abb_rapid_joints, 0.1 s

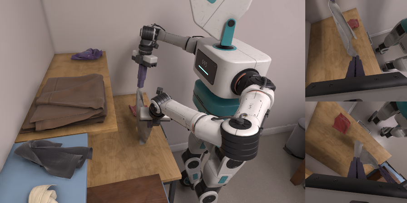R joints 99 39 -78 115 -84 97 -139, 418 -127 1086, 15 6 -99, -57 82 -4, 2. L joints 97 49 -106 119 -79 47 -33, 400 56 968, 4 -54 -84, -99 7 -9, 2. Torso joints 403. Base. Camera 546 756 1575, -18 -81 -55, -98 20 3
T_ROB_R: MoveAbsJ [99.0,39.4,-78.3,114.7,-83.7,97.5,-138.6], vmax, fine, tool0;
T_ROB_R: g_MoveTo 1.7;
T_ROB_L: MoveAbsJ [96.7,49.0,-106.1,118.5,-78.9,47.2,-32.5], vmax, fine, tool0;
T_ROB_L: g_MoveTo 2.0;
Set_torso [402.7];
Set_base [0.0,0.0,0.0];

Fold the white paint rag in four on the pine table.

T_ROB_R: MoveAbsJ [98.6,39.1,-78.5,115.5,-84.9,97.7,-144.5], vmax, fine, tool0;
T_ROB_R: g_MoveTo 0.2;
T_ROB_L: MoveAbsJ [102.4,47.4,-106.5,120.9,-81.9,52.8,-24.2], vmax, fine, tool0;
T_ROB_L: g_MoveTo 3.5;
Set_base [0.0,-0.1,0.0];
